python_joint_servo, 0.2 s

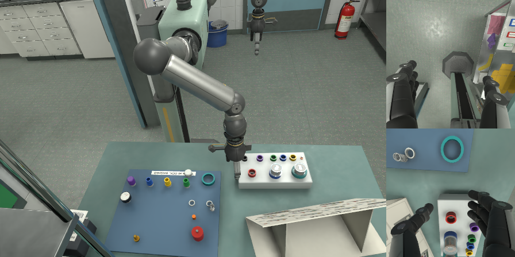R joints 11 122 -44 121 -49 12 10, 290 -555 105, 0 -1 -100, -17 99 -1, 69, tips 0 -44 145, 23 43 147, 0 43 146, -23 42 147. L joints 129 39 -110 134 -73 26 -86, 380 155 236, 0 0 -100, 0 -100 0, 126, tips 0 76 145, 23 -74 147, 0 -74 147, -23 -74 147. Torso joints 770. Base. Camera 312 -1157 945, -19 68 -71, 98 14 -12
right.servo_j([0.199, 2.124, -0.774, 2.114, -0.850, 0.206, 0.182])
right.gripper.move(0.069)
right.move_thumb(0.000, -0.044, 0.145)
right.move_index(0.023, 0.043, 0.147)
right.move_middle(0.000, 0.043, 0.146)
right.move_ring(-0.023, 0.042, 0.147)
left.servo_j([2.260, 0.678, -1.915, 2.347, -1.271, 0.449, -1.496])
left.gripper.move(0.126)
left.move_thumb(0.000, 0.076, 0.145)
left.move_index(0.023, -0.074, 0.147)
left.move_middle(0.000, -0.074, 0.147)
left.move_ring(-0.023, -0.074, 0.147)
torso.move(0.770)
base.move(0.000, 0.000, 0.000)

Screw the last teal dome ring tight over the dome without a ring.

right.servo_j([0.224, 2.215, -1.001, 2.188, -0.658, 0.169, -0.337])
right.move_thumb(0.000, -0.045, 0.145)
right.move_index(0.023, 0.042, 0.147)
right.move_middle(0.000, 0.042, 0.146)
left.servo_j([2.262, 0.678, -1.915, 2.346, -1.272, 0.451, -1.497])
torso.move(0.769)
